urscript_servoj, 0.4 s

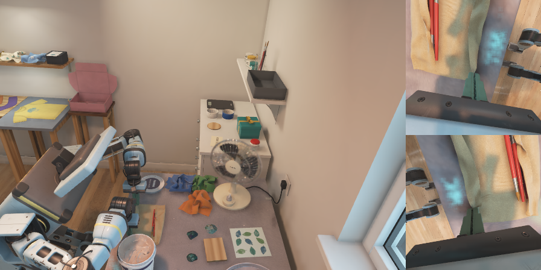R joints 139 33 -85 117 -83 87 -6, 478 -78 18, 6 14 -99, 100 0 6, 2. L joints 144 38 -88 120 -79 85 -8, 471 105 32, 7 -14 -99, -100 0 -7, 2. Torso joints 165. Base. Camera 786 -988 1129, 0 86 -52, 100 3 6
servoj([2.4321, 0.5774, -1.4847, 2.0350, -1.4416, 1.5136, -0.1079]) # right
rq_move(251) # right
servoj([2.5151, 0.6641, -1.5282, 2.0871, -1.3774, 1.4907, -0.1447]) # left
rq_move(251) # left
set_torso([0.165])
set_base([0.000, 0.000, 0.0000])

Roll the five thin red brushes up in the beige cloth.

servoj([2.5299, 0.5803, -1.5981, 2.0353, -1.3939, 1.4243, -0.1212]) # right
rq_move(247) # right
servoj([2.5137, 0.6641, -1.5294, 2.0878, -1.3793, 1.4894, -0.1446]) # left
rq_move(247) # left
